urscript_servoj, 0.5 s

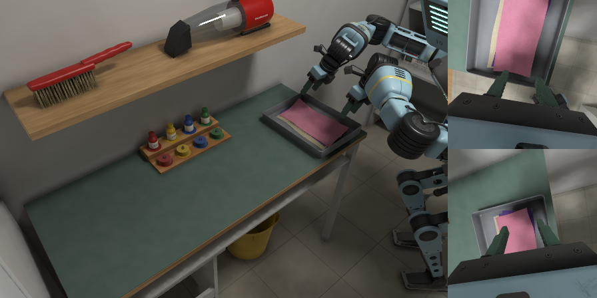R joints 140 31 -90 93 -105 94 -74, 642 -178 110, 36 -18 -91, -69 -71 -13, 59. L joints 141 11 -85 101 -94 90 -135, 512 -38 112, 27 -9 -96, -70 -71 -13, 56. Torso joints 197. Base. Camera 823 1059 881, 10 -74 -67, -99 -12 -1
servoj([2.4433, 0.5415, -1.5632, 1.6242, -1.8270, 1.6463, -1.2938]) # right
rq_move(117) # right
servoj([2.4553, 0.1959, -1.4832, 1.7619, -1.6367, 1.5628, -2.3647]) # left
rq_move(125) # left
set_torso([0.197])
set_base([0.000, 0.000, 0.0000])

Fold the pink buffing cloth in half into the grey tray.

servoj([2.4896, 0.4076, -1.5595, 1.4615, -1.7270, 1.7801, -1.3664]) # right
rq_move(93) # right
servoj([2.4336, 0.3057, -1.3985, 1.7609, -1.5304, 1.5484, -2.4448]) # left
rq_move(93) # left
